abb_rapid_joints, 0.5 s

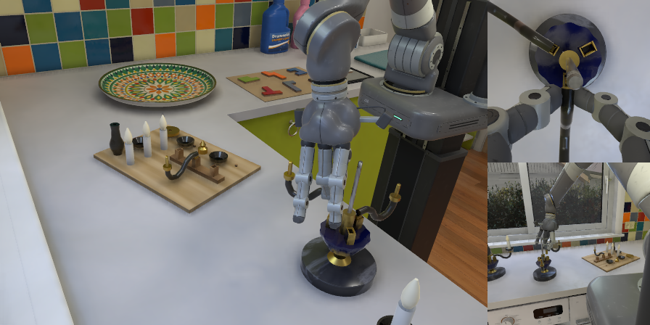R joints -16 33 17 88 -16 71 -27, 555 331 182, -12 18 -98, 81 58 1, 7, tips 0 -17 175, 30 94 176, 0 13 178, -30 103 173. Torso joints 835. Camera 1015 836 609, -40 -76 -50, -90 44 5
MoveAbsJ [-15.9,33.1,17.0,88.4,-15.9,70.9,-26.8], vmax, fine, tool0;
g_MoveTo 6.8;
Set_thumb [0.0,-17.3,174.8];
Set_index [30.3,94.2,176.3];
Set_middle [0.0,12.8,177.5];
Set_ring [-30.3,103.1,173.3];
Set_torso [835.2];

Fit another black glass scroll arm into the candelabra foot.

MoveAbsJ [-15.9,33.4,17.0,88.6,-15.8,70.3,-26.6], vmax, fine, tool0;
g_MoveTo 0.0;
Set_thumb [0.0,3.1,164.9];
Set_index [30.3,94.1,176.3];
Set_middle [0.0,-20.8,158.6];
Set_ring [-30.3,108.1,169.8];
